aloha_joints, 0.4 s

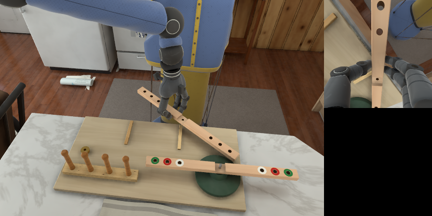R joints 114 22 -103 137 -69 8 58, 492 9 70, 4 6 -100, -84 55 0, 26, tips 0 -24 175, 15 24 177, -15 24 178. Torso joints 649. Base. Camera 1133 89 764, -68 -13 -72, -19 98 0
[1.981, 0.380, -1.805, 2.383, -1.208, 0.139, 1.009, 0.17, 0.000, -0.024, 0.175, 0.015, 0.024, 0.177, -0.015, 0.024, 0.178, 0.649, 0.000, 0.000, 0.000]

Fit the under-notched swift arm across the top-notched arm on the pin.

[2.055, 0.458, -1.752, 2.384, -1.198, 0.267, 0.997, 0.07, 0.000, 0.000, 0.165, 0.015, 0.003, 0.170, -0.015, 0.003, 0.170, 0.649, 0.000, 0.000, 0.000]
